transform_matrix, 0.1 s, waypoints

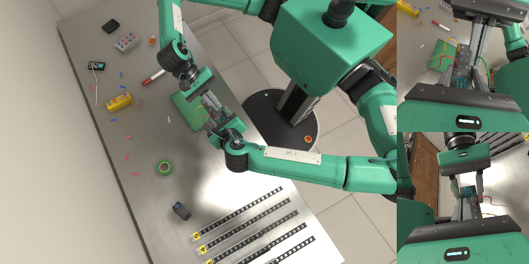R 539 -1 266, -25 72 -65, 90 -7 -43, 2. L 543 17 230, -31 -80 -51, -90 7 43, 49. Base. Camera 782 293 988, -18 -33 -93, -82 57 -4
right matrix: 0.352 0.901 -0.251 0.539 0.691 -0.070 0.719 -0.001 0.631 -0.427 -0.648 0.266; gripper: 0.002
left matrix: 0.306 -0.900 -0.311 0.543 -0.595 0.074 -0.800 0.017 0.743 0.430 -0.513 0.230; gripper: 0.049
base: 0.000 0.000 0.000

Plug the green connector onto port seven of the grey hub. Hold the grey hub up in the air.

right matrix: 0.353 0.902 -0.251 0.539 0.691 -0.070 0.719 -0.001 0.631 -0.427 -0.648 0.265; gripper: 0.000
left matrix: 0.306 -0.900 -0.311 0.542 -0.595 0.074 -0.800 0.016 0.743 0.430 -0.513 0.230; gripper: 0.040
